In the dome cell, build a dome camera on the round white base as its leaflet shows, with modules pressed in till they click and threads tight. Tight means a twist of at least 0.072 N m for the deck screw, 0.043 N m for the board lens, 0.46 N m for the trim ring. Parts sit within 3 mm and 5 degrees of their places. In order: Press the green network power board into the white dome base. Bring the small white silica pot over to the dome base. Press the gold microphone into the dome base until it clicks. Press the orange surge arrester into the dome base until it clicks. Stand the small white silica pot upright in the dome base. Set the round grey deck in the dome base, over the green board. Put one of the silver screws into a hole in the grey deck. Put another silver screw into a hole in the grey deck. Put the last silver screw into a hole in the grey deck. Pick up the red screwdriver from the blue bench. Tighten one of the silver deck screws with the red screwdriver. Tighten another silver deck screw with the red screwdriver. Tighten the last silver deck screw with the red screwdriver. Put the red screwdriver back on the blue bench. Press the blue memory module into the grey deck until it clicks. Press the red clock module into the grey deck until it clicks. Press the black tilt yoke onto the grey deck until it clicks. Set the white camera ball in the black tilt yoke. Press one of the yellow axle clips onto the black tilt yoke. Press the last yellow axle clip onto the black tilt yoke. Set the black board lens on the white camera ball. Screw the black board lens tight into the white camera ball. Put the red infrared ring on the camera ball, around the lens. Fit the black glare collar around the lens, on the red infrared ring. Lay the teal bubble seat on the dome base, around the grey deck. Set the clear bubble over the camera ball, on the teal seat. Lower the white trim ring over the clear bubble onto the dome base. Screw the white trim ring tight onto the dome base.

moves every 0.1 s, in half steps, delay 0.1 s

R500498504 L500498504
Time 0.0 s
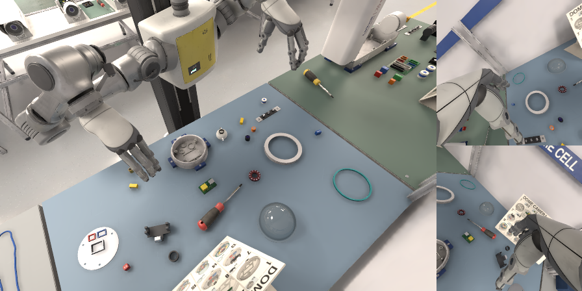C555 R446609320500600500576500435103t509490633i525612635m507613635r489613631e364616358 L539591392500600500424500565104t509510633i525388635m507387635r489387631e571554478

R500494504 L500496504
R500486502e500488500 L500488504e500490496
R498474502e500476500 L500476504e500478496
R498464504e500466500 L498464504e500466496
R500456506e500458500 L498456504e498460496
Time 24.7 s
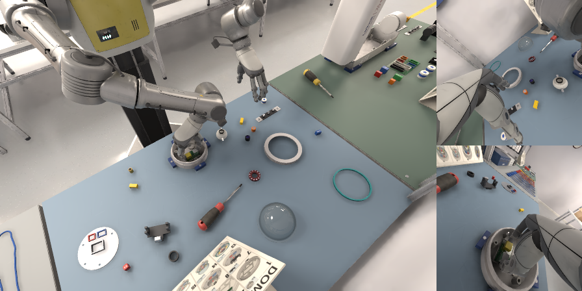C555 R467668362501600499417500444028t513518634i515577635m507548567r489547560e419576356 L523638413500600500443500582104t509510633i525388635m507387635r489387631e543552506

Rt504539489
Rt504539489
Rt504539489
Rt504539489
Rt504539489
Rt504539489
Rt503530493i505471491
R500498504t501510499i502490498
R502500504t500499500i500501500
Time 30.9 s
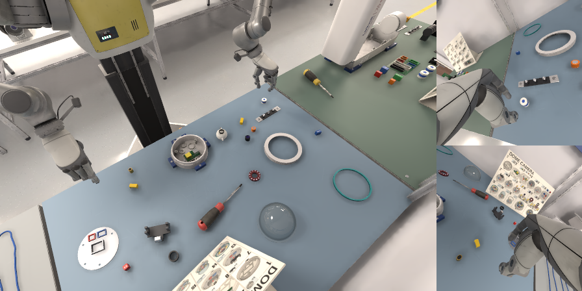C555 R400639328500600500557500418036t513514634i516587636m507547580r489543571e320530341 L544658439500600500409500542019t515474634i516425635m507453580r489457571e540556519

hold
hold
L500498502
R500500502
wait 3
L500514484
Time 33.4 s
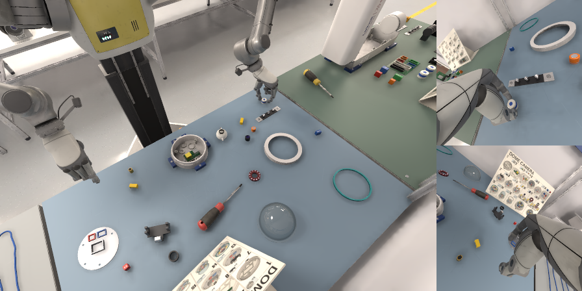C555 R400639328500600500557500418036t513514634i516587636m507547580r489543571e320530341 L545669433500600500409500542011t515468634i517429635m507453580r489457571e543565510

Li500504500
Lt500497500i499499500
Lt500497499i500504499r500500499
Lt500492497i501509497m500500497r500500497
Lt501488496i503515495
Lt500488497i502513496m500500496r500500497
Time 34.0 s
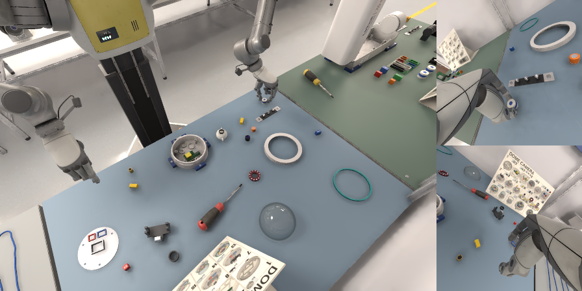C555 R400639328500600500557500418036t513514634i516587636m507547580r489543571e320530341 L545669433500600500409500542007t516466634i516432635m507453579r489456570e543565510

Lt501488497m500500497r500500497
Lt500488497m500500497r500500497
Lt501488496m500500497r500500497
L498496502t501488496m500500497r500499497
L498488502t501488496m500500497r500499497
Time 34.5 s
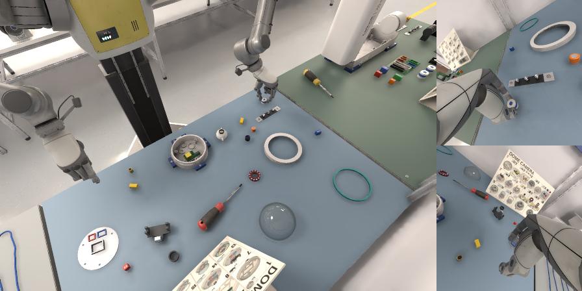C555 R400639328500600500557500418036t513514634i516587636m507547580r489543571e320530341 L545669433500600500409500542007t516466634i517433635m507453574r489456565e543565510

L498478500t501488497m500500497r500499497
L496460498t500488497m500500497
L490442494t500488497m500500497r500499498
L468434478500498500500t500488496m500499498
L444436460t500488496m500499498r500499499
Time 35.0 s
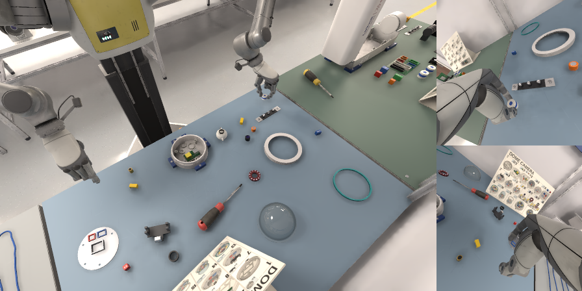C555 R400639328500600500557500418036t513514634i516587636m507547580r489543571e320530341 L544662432500600500409500541007t516466634i517433635m507453569r489455561e543561512

L422452444502496500500t500488496m500499499r500499499
L410468432502494500500t500488497
L402484428500494500500t500488497e510534380
L400492426500494500500t500488497
L400496428500494500500t500488496
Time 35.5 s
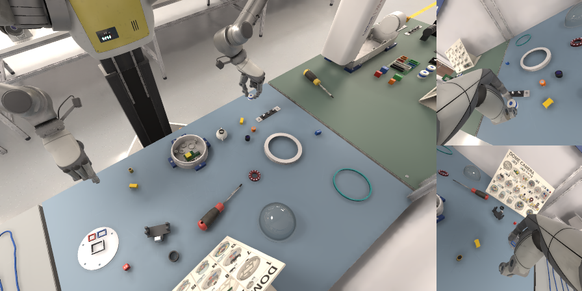C555 R400639328500600500557500418036t513514634i516587636m507547580r489543571e321530341 L525651418500600500407500538007t516466634i517433635m507452568r489454560e545563493

L400498430500494500500t500488496
L402500430500496500500t500488496
L402500428500494500500t500488496
L400498428500494500500t500488497e448530368
L402500430500494500500t500488497e436492362
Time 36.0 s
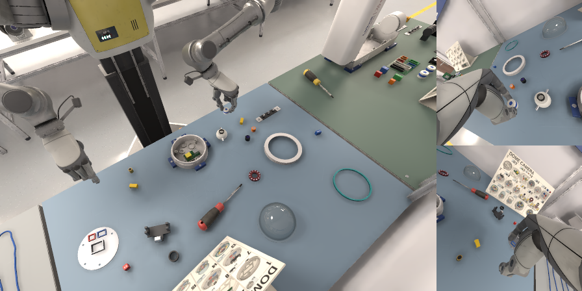C555 R400639328500600500557500418036t513514634i516587636m507547580r489543571e321530341 L499650398500600500405500532007t516466633i517433635m507452568r489454560e539575459

L404502432500496500500t500488497e424464362
L410502434500496500500t500488496e422466380
L420504442500496502500t500488496e424486406
L432508452500496502500t500488496e434488426
L448516466t500488496e446500446
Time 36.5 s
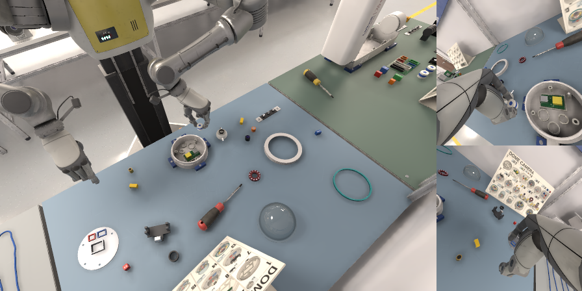C555 R399639327500600500557500418036t513514634i516587636m507547580r489543571e321530341 L475651380500600500404500528007t516466634i517433635m507452568r489454560e520571427

L462518476500498500500t500488496
L478516486t500488497
L490512494t500488497
L498506500t500488497
L500502504t500488496
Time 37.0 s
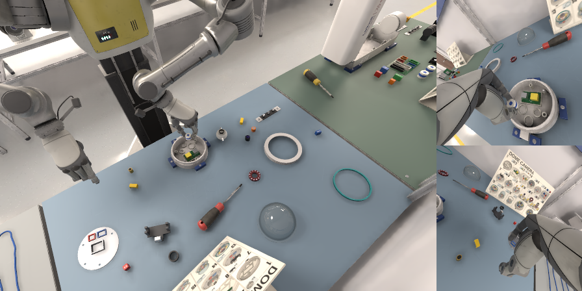C555 R400639328500600500557500418036t513514634i516587636m507547580r489543571e321530341 L466656373500600501403500526007t516466634i517433635m507452568r489454560e510572417

Lt500488496
Lt500488496
Lt499488496
Lt499488497
Lt499488497
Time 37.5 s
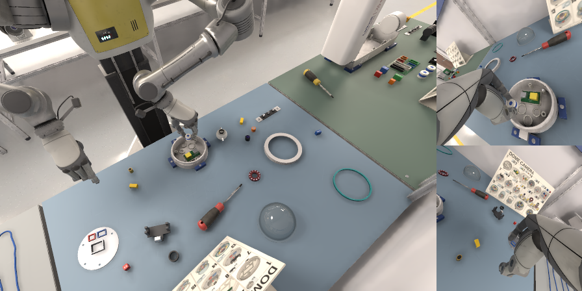C555 R399639328500600500557500418036t513514634i516587636m507547580r489543571e320530341 L466656374500600501403500526007t516466633i517433635m507452568r489454560e510573417

Lt499488497
L502498504t499488496
Lt499488496
Lt499488496
Lt499488496
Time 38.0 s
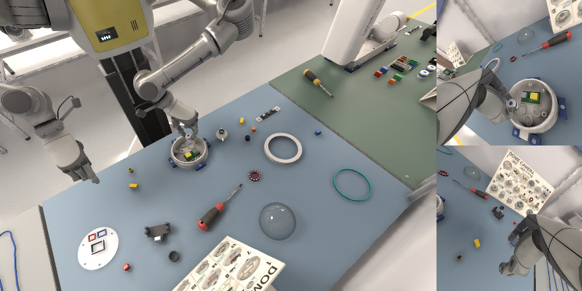C555 R400639328500600500557500418036t513514634i516587636m507547580r489543571e320530341 L466656374500600500403500526007t516466633i517433635m507452568r489454560e510573418

Lt499488496
Lt499488496
L502508502t499488497
L504528500498500500500t499488497
L504540500t499488497
L502542500t499488496
L502534502t499488496
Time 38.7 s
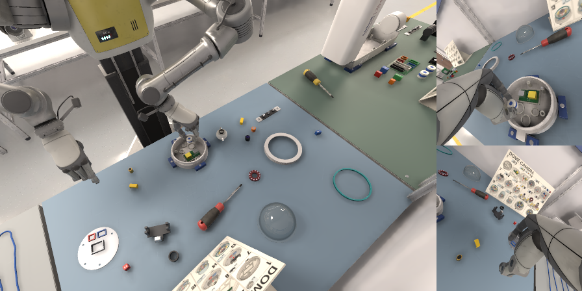C555 R400639328500600500557500418036t513514634i516587636m507547580r489543571e320530341 L466661373500600500403500526007t516466634i517433635m507452568r489454560e510576418

L502524504t499488496
L500514502t499488496
L500510502t499488496
L500506502t499488496
Lt499488497
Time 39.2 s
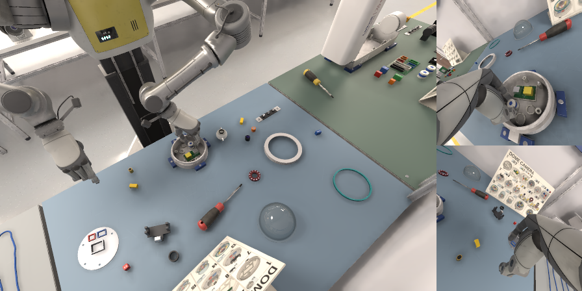C555 R400639328500600500557500418036t513514634i516587636m507547580r489543571e320530341 L467668373500600500403500526007t516466633i517433635m507452568r489454560e509580417

L500502502t499488497
Lt499488497
Lt499488496
Lt499488496
Lt499488496
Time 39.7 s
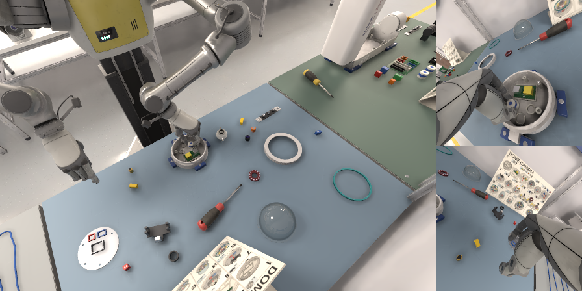C555 R400639328500600500557500418036t513514634i516587636m507547580r489543571e321530341 L467668373500600500403500526007t516465633i517433635m507452568r489454560e509580418

Lt499494499i501506499
Lt500500501i500501500
L498502502t500501500i500499500
hold
Lt500502500
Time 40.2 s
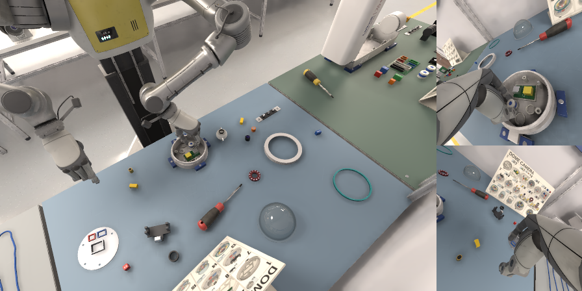C555 R400639328500600500557500418036t513514634i516587636m507547580r489543571e321530341 L467668373500600500403500526008t516466634i516431635m507452568r489454560e509580417

hold
hold
R506510516500504500500t500502500i500497500 L500486504
R512524530500510500500t501505500i500493500 L500472504t499503500
R520542546500516500500t501508500i500490500 L502452504i500502499
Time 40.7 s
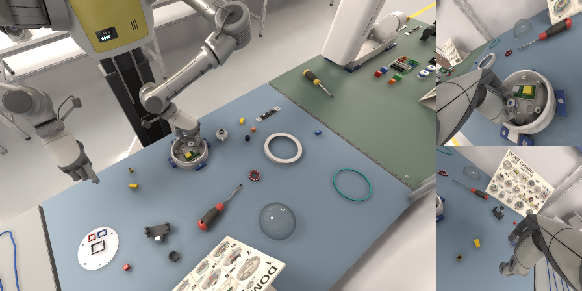C555 R400640329500600500556500417036t513515634i516587636m507547580r489543571e321530340 L466668373500600500403500526010t516467634i516430635m507452568r489454560e509580417

R524552556498522500500t501509501i500489500 L508438506500502500500
R524552558498522500500t501508501i500494500 L530440522500510502500t500499500i500500499
R522546554500520500500t501508500i500494500 L554450540500518500500i500499500
R520538546500516500500t500504499i501492499 L572458556500524500500t500501501i500497501m500501512r500503511
R516530536498510500500t501516495i503479494m500500497r500500497 L582464562500530500500t500497500i501503500m500501511r500503510
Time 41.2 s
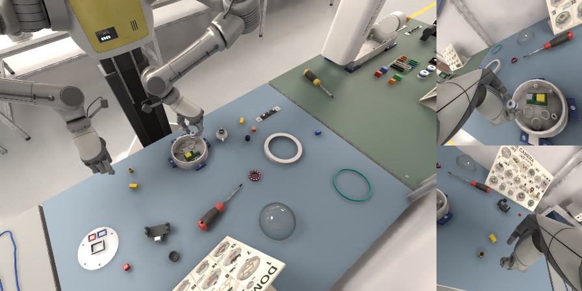C555 R405652341500600501541500409018t515526635i516575636m507547580r489543571e339544332 L472654377500600499406500533011t516468633i516431634m507452568r489454560e517568423

R508520526498508500500t500501500i500499500m499500500r501500500 L588468566502532500500t500491498i501509498m500501506r500501505
R504512516t500507499i500496499m500500499r500500499 L590470566502532500500t500502500i500499500m500500502r500500503
R502504508500502500500t499494502i498511503m500500502r500500502 L588472566500532500500i499495501m500500502
L588474568500530500500
Rr500500501 L588474566500530500500
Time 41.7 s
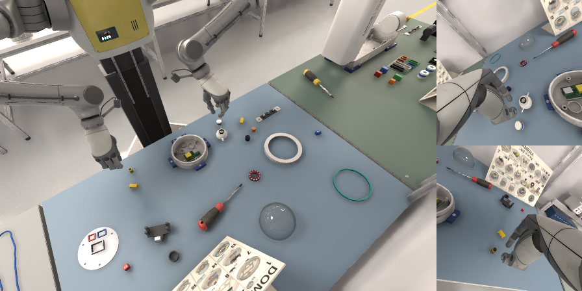C555 R408658347500600500535500406005t516534633i517565634m507547579r489543570e347551330 L495646393500600500419500558009t516467633i517431635m507453578r489457570e536553452

L586474564500530500500
L576476558500528500500
R498500500 L564478550500524500500
L552484538500518500500
L540486528500514500500
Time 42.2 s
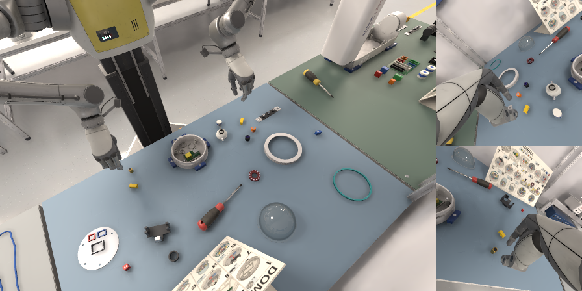C555 R408657347500600500535500406013t515530634i516571635m507547580r489543572e347551330 L516640409500600500437500578013t515470634i517429635m507453580r489457571e542543490

L526490520500510500500
L514494512
L506496506500502500500
hold
hold
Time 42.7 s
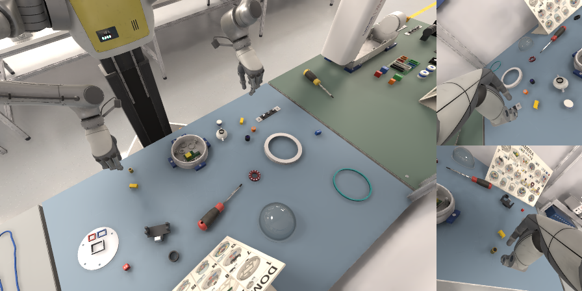C555 R408658347500600500535500406013t515530634i516571635m507547580r489543572e347551330 L523638414500600500443500582013t515470634i517429635m507453580r489457571e541541501

hold
hold
hold
L494500500
hold
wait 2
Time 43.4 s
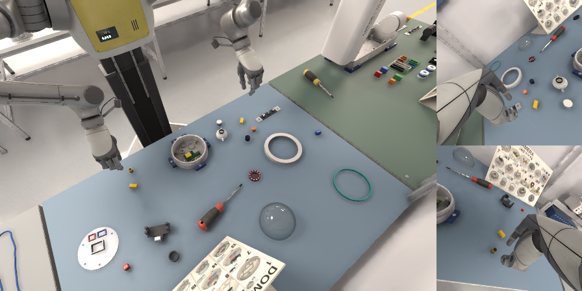C555 R408658347500600500535500406013t515530634i516571635m507547580r489543572e347551330 L522639414500600500443500582013t515470634i517429635m507453580r489457571e541541501

R512516502
R524532502e542526496
R522542502
R514540500
R504532502
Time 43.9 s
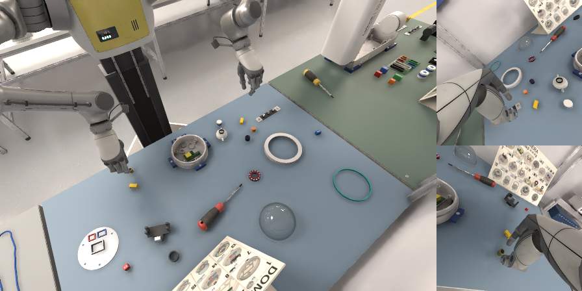C555 R412665347500600500534500406013t515530634i516571635m507547580r489543572e353555329 L523639413500600500443500582013t515470634i517429635m507453580r489457571e541541501

R498522502
hold
hold
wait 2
Rt500502500i500498500
R498500502t501505500i500495500
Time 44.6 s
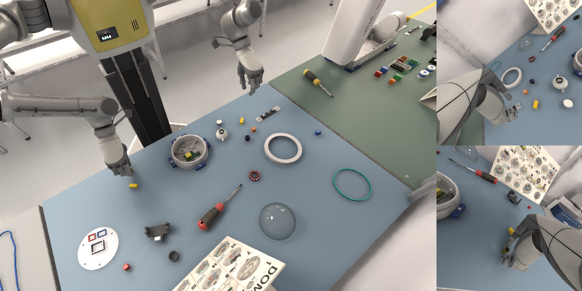C555 R412669347500600500535500406013t515530634i516571635m507547580r489543572e355560329 L523639414500600500443500582013t515470634i517429635m507453580r489457571e541541501

hold
Ri500495500
Rt501503500i501495500
Rt501503500i501495500
Ri501495500
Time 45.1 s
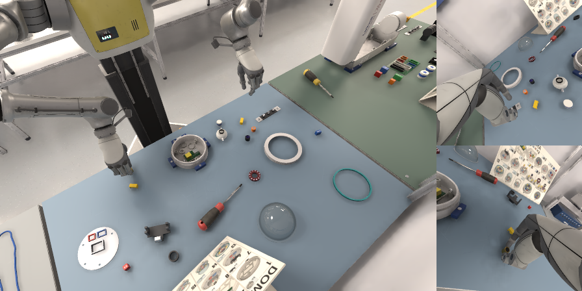C555 R412669347500600500535500406005t516535634i517565636m507547580r489543572e355560329 L523639414500600500443500582013t515470634i517429635m507453580r489457571e541541501

Ri500497499
Rt500508497i501491496m500500498r500500498
Rt501515495i502485494m500500496r500500497
Rt502516494i503484494r500500497
Rt501516495m500500497r500500497
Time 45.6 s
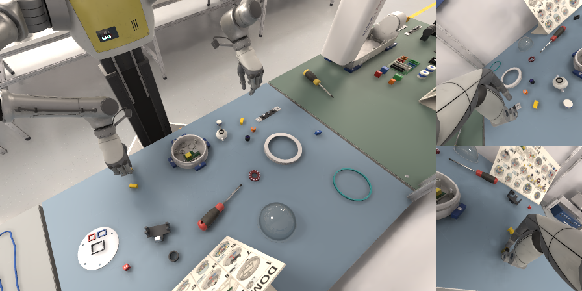C555 R412669347500600500535500406002t516537634i517562635m507547578r489544570e355560329 L523639414500600500443500582013t515470634i517429635m507453580r489457571e541541501

Rt501515495m500500497r500500497
Rt501515495m500500497r500500497
Rt501515495m500500497r500500497
R498496500t501515495m500500497r500501497
R498488500t501515495m500500497r500501497
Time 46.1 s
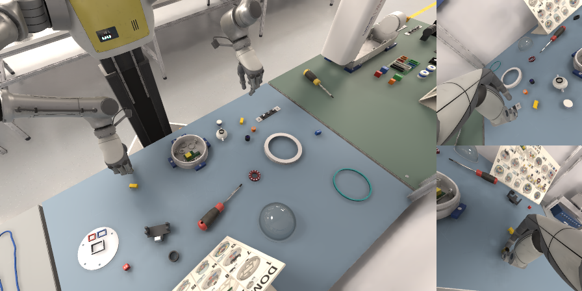C555 R412669347500600500535500406001t516537634i518562635m507548574r489544565e355560329 L523639414500600500443500582013t515470634i517429635m507453580r489457571e541541501

R498478502t501515495m500500497r500501497
R502456504500502500500t501515495m500500497
R512436508500504500500t501515495m500500497r500501498
R538430518500510500500t501515495m500501498
R566436530500518500500t501515495r500502499
